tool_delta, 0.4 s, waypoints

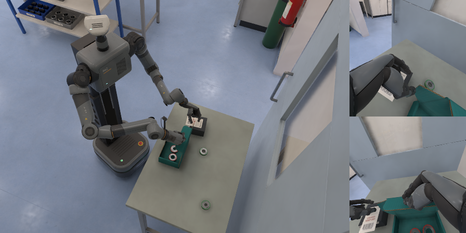R 124 1459 848, 44 69 58, 79 1 -61, 0, tips 13 37 123, 23 45 123, 6 44 69, -13 41 61. L 211 1544 1009, 16 69 -70, -85 -27 -46, 22, tips 17 -20 124, 26 -74 125, 6 -44 75, -13 -40 67. Base. Camera 1712, 4 83 56, 100 -5 0

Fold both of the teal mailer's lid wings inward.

R495506492500500502500t501492500i502517504m500500502r500499502 L500500500500500500501t500500500i500500500m500500500r500500500 B500500500
